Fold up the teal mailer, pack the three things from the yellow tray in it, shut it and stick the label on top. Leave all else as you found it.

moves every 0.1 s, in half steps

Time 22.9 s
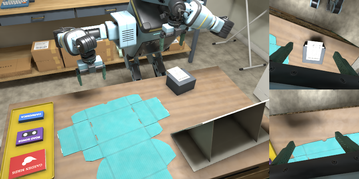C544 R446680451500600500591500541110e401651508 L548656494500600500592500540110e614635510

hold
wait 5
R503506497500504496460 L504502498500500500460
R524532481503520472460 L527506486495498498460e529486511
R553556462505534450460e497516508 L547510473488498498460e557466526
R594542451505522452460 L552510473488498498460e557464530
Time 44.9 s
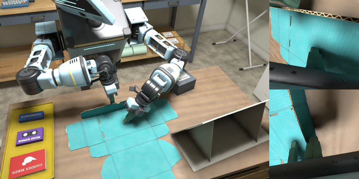C544 R472694425512599488467515593000e390649416 L488706406446581479577558528000e557668482

R437514575
R416524547500500504500e442506497
R403528513e415508500
R400528484500500504500
R398528466
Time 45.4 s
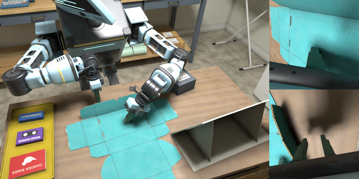C544 R448700437507599487467514593036e373651416 L488706406446581479577558528000e557668482

R400526456500500504500
R425518463
R466510482
R494502496
hold
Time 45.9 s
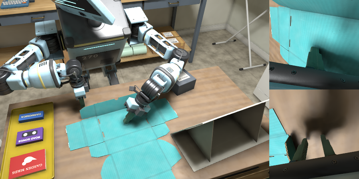C544 R433704430505599487466514593036e355654421 L488706406446581479577558527000e557668482

hold
hold
R513496455500498500526
R527492416500496500534e511492495
R539492420e533490490
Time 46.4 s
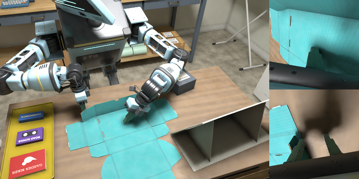C544 R436702419505599487465514593062e356653420 L488706406446581479577558527000e557668482

R552492438e546492487
R567492458
R577492476500500500490
R578496499
R570500516499500498471
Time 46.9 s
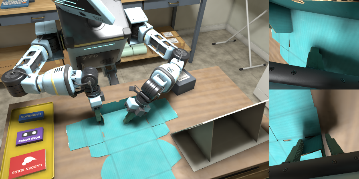C544 R454701412504599488465513593060e374652416 L488706406446581479577558527000e557668482

R552502525
R535502526498500501467
R523502523
R512502519499500498500
R512504512
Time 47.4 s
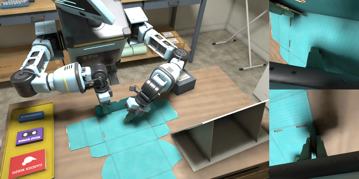C544 R462701419504599487464513592013e384652416 L488706406446582479577558527000e557668482

R507504506499500498529
R494500487
R480498469500500500540e471492499 L496508506503506497510
R458498459500500500533 L512466517498528486508
R440498461 L535420531490552472509
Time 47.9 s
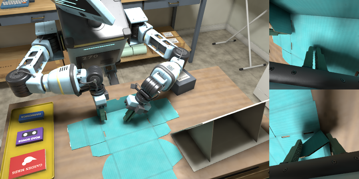C544 R456701413505599487464514592070e379652416 L490700408449585485584552515006e557666481

R430498465 L553404558486564467500
R434500463502500499500 L563422586486564467510
R469510444513500505500 L564442599487562469500e547450547
R508522423524500509500 L560456603488558468506
R518532440519500509500 L548474612488558468500
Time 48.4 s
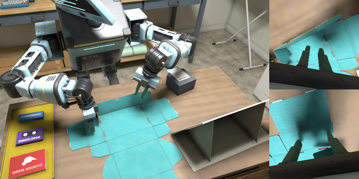C544 R448704398501600498464502593070e371654417 L506683432472596495588524458023e566651490

R509536475509500505500e525510498 L532488625488562466505
R502526499 L515514626488566466500
R499514503 L509546612488566466506
L511588565488564466500
L513616514488564466500e503540501
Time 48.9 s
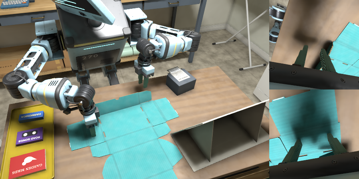C544 R448706396500600500464500593070e374655416 L510695457499599490549492413034e574652503

R499514503500500500500 L508590494492546477500
L503536497496518491500
hold
L500500500500500500500
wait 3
L499502498
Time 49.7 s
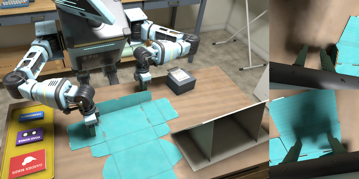C544 R448706396500600500464500593070e374655416 L511703457505599487535486408034e574656502

L500502496
hold
hold
L516496476500498500528
L528492449500498500536
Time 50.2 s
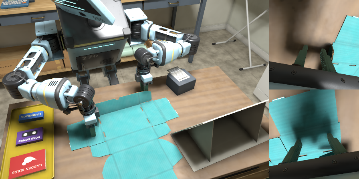C544 R448706396500600500464500593070e374655416 L513703453505599487536486408042e574656502

L521490432
L502490425
L478490424
L459492430500500500490
L445496448e452490440
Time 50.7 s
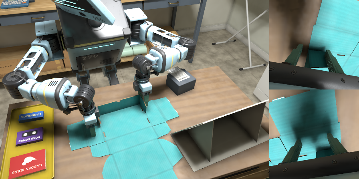C544 R448706396500600500464500593070e374655416 L510701435505599487536487408061e566656490

L438500463499500498473
L444502481
L454502494498500501467
L467502503
R501514502 L477502508
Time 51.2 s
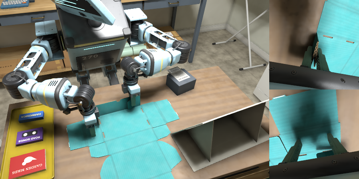C544 R448706396500600500464500593070e374655416 L496701431505599487536486408013e557655480

L486504508
L493504503500500500529
L509502496
L533498490503500501540
L556498500501500502537
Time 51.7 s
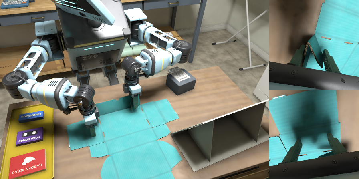C544 R448706396500600500464500593070e374655416 L498701431505599487536486408048e558655481

R500510500500506500460 L571500513
R493490490498536496460 L585500520e552496560
R488468472498568494460 L591498515500494500460
R489462455497580493460 L588496486498458505460
R491476443497582493464e494488501 L584498457497418512460
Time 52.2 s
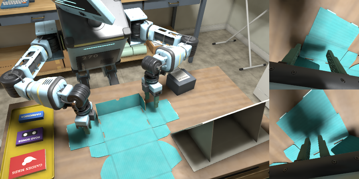C544 R446701389504600497513502599014e372653416 L523700431505599486556486419070e570655495

R493490433498580490500e502490499 L581500439497400514500e500502500
R496496430498580490500 L576500434496398515500e494498492
R499500431497582493500 L566502426493400514460e484502478
R502508434497580493500 L555510420495400513460e473506462
R511516434497580493500 L542514410495400513465e458506448
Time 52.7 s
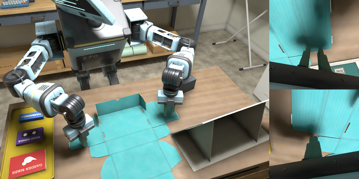C544 R446701370507599491579500562000e376652416 L541702411503599487600497502013e567656491

R517522443497576493500 L532516412495406513500e452506444
R514514466498546494500 L517510445496442506500
R505508491499516498500 L505506482498480501500
hold
hold
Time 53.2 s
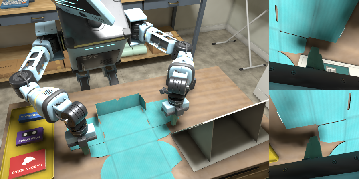C544 R448703364507599488593498537000e382654416 L545703402503599487593502537000e560657483

hold
hold
hold
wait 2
R500516500500502500500 L494518487500504500500
R502528499500506500500 L490532476500506500500
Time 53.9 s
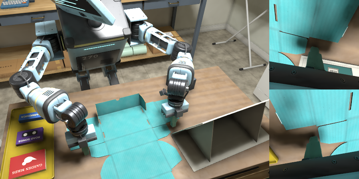C544 R448706364507599488593498536000e382655416 L544706400503599486594502535000e559658482

R512522502 L482526477500504500500
R520508507 L478506485
R521506508 L481506491
R518504505 L489506494
R518492505
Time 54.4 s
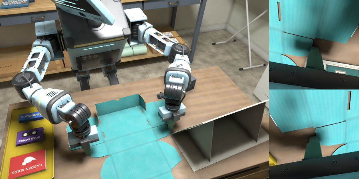C544 R449707365505599487594500533000e384656416 L541707398504599487594501535000e556659479

R518478507503498492500
R521470508507496482500 L492506497
R525472509509494475500 L493506499
R534476509510494472500 L497506499
R545476513510494474500 L500506500
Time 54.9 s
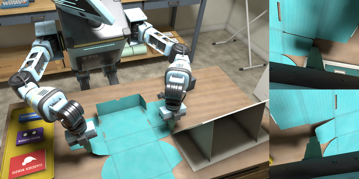C544 R453699365521597492592483535000e381655416 L542707398504599486594501535000e556659480

R561474521
R574474529501498497500e548480501
R580494535500498504500e561484504
R563506525498500505500e554494505
R553522523501500497500e540508502
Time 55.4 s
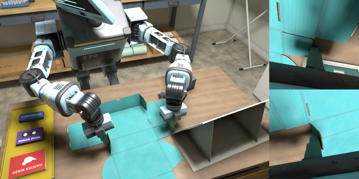C544 R470696372522597493591482536000e393652416 L543707398504599486594501534000e556658480

R549534518503498492500
R540554513504498489500
R527566508504498489500
R512546503
R505524502
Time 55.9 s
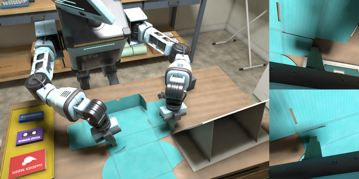C544 R477705375529596496589474536000e396659417 L543707398504599486594501534000e556659480

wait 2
L493506494
L491506493
L490504491499500503500
L488502492
L487490490
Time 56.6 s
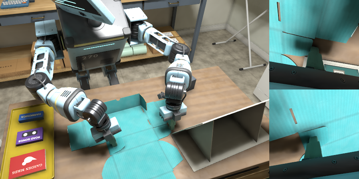C544 R477705375529596496590475536000e396659417 L543707398504599486594501535000e556659480

L485478491497502508500
L481470491495504518500
L476472491491504525500
L470476485489504529500
L461478480490506526500
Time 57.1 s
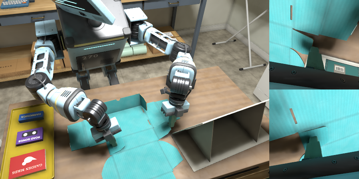C544 R477705374529596496590475536000e396659417 L541700397491598481593515533000e558658481

L441474473
L426478469501502502500
L421498469504500494500e454486463
L440506478502498495500e464488472
L448520481499500503500
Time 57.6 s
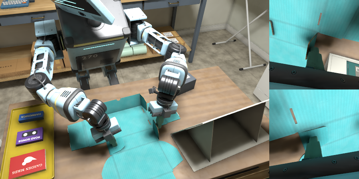C544 R477705375529596496589474536000e396659417 L524695391488597481593518532000e549655474

L452532479497502508500
L462548484496502511500
L473556488496502511500
L488538492
R503518501 L498510496
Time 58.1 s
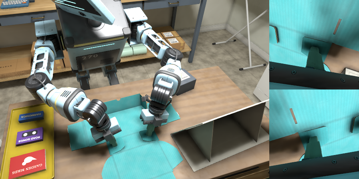C544 R477705375529596496590474537000e396659417 L515705388481596478592525530000e546662473

R498488494498500505500 L511480500502500495500
R488454488497500512500 L525452507504498489500
R461438480495502513500 L549442518505496487500
R442442481493494514524 L561450526506498484500
R453430496493458514500e480452498 L550442520507498482500e507452506
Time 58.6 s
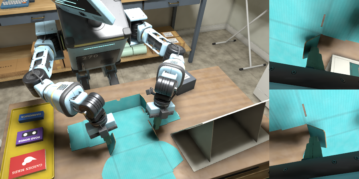C544 R472696372521598493591483537000e395652417 L523696390489598481593517532000e549655474

R481412526494420511540e493446503 L532432508508496479540
R506432569493402509527e493464503 L509452485507496482540
R525470604493398509537 L491484465505498487540
R535502616493398509500 L491498469503500492536
R536528613493398509534
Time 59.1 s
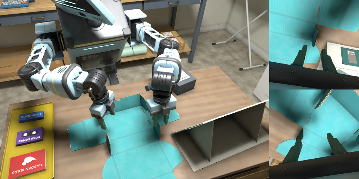C544 R471681388514599499538495593069e394645417 L527685387504599487594501535038e538645468

R541560591495400509500e528526503 L502500499
R543580564495406509500e542532506
R527558532498442505500
hold
R500502500500498500500
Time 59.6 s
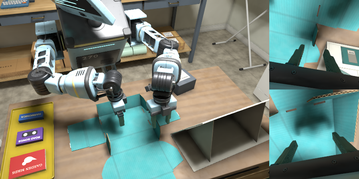C544 R480695406506600503465500594096e401651418 L527685387505599487594500535052e538645468

R500500500
hold
R500506500 L500506500500500500484
R499538498 L497534497
R499572498 L496558495500500500460
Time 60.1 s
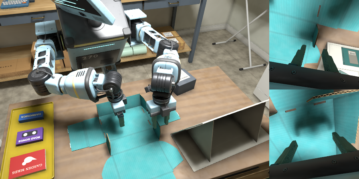C544 R480698406506600502465500594096e401653418 L527688387505599487594500535037e538647468

R501572497 L496550495500500500463
R499552498 L497522497
R498528501 L496508500
L497512499
L497516497
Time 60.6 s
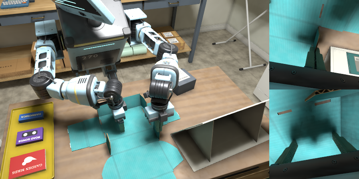C544 R480706406507600502465500594095e401657418 L526694386505599486594500535002e538650468

R498528501500500500500 L496518500500500500500
L493510509491500495500
L489502520482500493500
L485498535477500492500e572506545
Re497506499 L479498548479500496500e565504546
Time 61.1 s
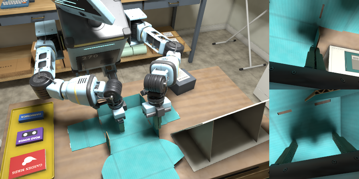C544 R480706406507600503464500593095e401658418 L524692389512595472593499536002e548651474

L473504558491502499500e549506538
R501530497 L470512561501504502500e534508529
L470528561e528514525
L472546556509506505500e521522519
L475562548e514528513
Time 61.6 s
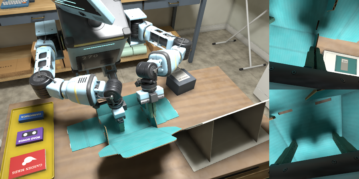C544 R479706406506600502464500593096e401657418 L520690403515591461593500537003e559652482

L479574537511504504500e512532512
L483582527
R501520497500504500504 L490582513
R503472501496506500500 L496570500
R502416506491508499506 L501554491508504503500
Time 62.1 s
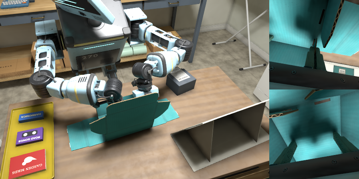C544 R479705407506600502465501594100e401656418 L516699410515591462593500536003e561656485

R496372506486510497500e489426500
R481378512487508499503e481426502 L503526503
R438422514488508498500e439454494
R397478514489508500504
R401534508489508500500
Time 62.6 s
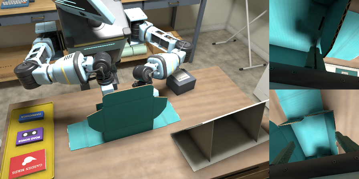C544 R467680410507599488473513595110e388642417 L516701409514591462594500535002e561657485

R430572500492506501500
R471560482496504502500
R502524464
R516506461500500500500
R514508466
